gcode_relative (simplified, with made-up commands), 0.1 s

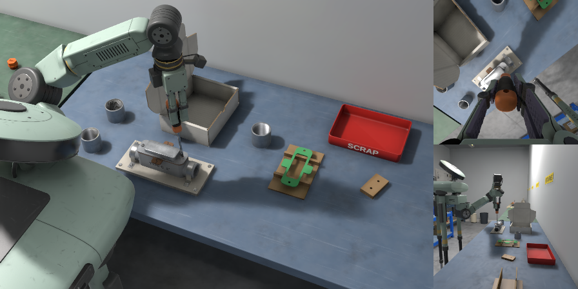R 575 -57 240, 0 0 -100, -69 -73 1, 31. Base. Camera -346 -634 1249, 61 31 -72, 41 -91 -5

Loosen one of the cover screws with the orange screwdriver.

G91 G1 X0.2 Y0.5 Z-0.1 A0.0 B0.0 C-12.5 S0.0
